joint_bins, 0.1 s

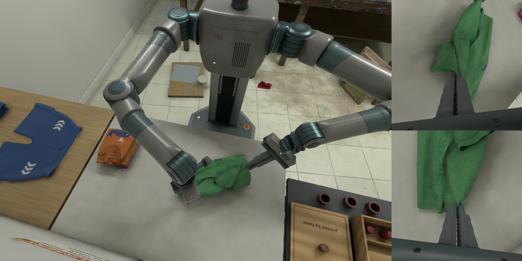R joints 87 15 -88 75 -94 89 -71, 700 -39 82, 3 2 -100, 76 65 3, 4. L joints 90 63 -103 128 -98 42 47, 523 176 79, 24 -56 -79, -37 -81 46, 3. Torso joints 645. Base. Camera 882 57 875, -50 -15 -85, -25 97 -2

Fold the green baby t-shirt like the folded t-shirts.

130 128 129 129 129 129 129 0 128 130 130 135 112 130 133 11 128 128 128 128
